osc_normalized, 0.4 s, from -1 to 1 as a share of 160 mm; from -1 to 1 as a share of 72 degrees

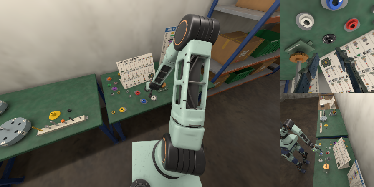R 589 4 150, 62 -2 -78, 3 100 0, 50. Base. Camera -4 131 803, 62 -4 -78, -6 -100 0

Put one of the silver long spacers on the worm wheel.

[-0.065, 0.591, 0.048, -0.002, -0.008, 0.041, 0.28, 0.000, 0.000, 0.000]
